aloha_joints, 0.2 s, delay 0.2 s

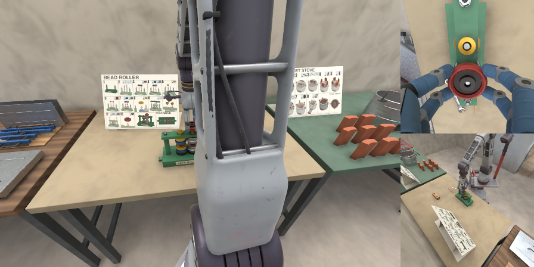R joints 44 10 120 0 51 3, 609 -297 176, 0 0 -100, 68 -74 0, 37, tips 19 -26 145, 18 27 146, -18 28 146, -18 -27 145. Torso joints 344. Head -56 37. Camera 283 118 530, 45 -66 -60, -82 -57 0
[0.770, 0.169, 2.092, 0.000, 0.881, 0.057, 0.30, 0.019, -0.026, 0.145, 0.018, 0.027, 0.146, -0.018, 0.028, 0.146, -0.018, -0.027, 0.145, 0.344, -0.969, 0.646]

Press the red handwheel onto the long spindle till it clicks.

[0.770, 0.192, 2.114, 0.000, 0.835, 0.049, 0.18, 0.018, 0.011, 0.126, 0.019, -0.026, 0.112, -0.017, -0.025, 0.113, -0.017, 0.025, 0.113, 0.344, -0.966, 0.646]
